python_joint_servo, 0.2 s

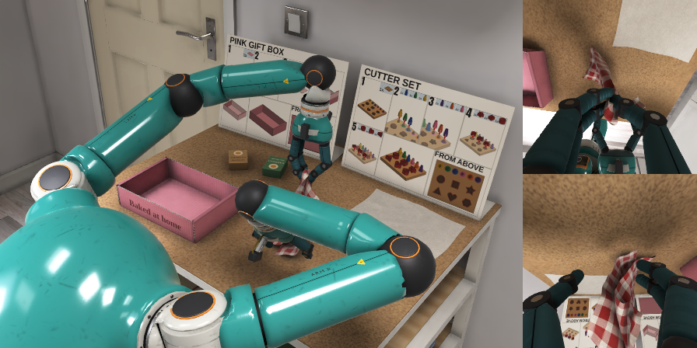R joints 121 56 -72 135 67 -88 1, 456 -30 96, 53 17 -83, -29 96 0, 74, tips 0 -46 146, 12 45 147, -12 45 147. L joints 137 40 -77 64 -69 104 -16, 565 32 203, -8 -2 -100, 30 -95 0, 0, tips 0 9 145, 12 -3 146, -12 -4 147. Torso joints 341. Base. Camera -226 -759 897, 54 65 -53, 77 -64 0
right.servo_j([2.115, 0.977, -1.263, 2.364, 1.163, -1.528, 0.019])
right.gripper.move(0.074)
right.move_thumb(0.000, -0.046, 0.146)
right.move_index(0.012, 0.045, 0.147)
right.move_middle(-0.012, 0.045, 0.147)
left.servo_j([2.400, 0.702, -1.351, 1.114, -1.204, 1.820, -0.273])
left.gripper.move(0.000)
left.move_thumb(0.000, 0.009, 0.145)
left.move_index(0.012, -0.003, 0.146)
left.move_middle(-0.012, -0.004, 0.147)
torso.move(0.341)
base.move(0.000, 0.000, 0.000)

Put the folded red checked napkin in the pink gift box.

right.servo_j([2.117, 0.983, -1.261, 2.368, 1.163, -1.525, 0.010])
right.gripper.move(0.076)
right.move_thumb(0.000, -0.047, 0.146)
left.move_thumb(0.000, -0.006, 0.138)
left.move_index(0.012, 0.007, 0.141)
left.move_middle(-0.012, 0.008, 0.141)
base.move(0.000, 0.000, -0.001)
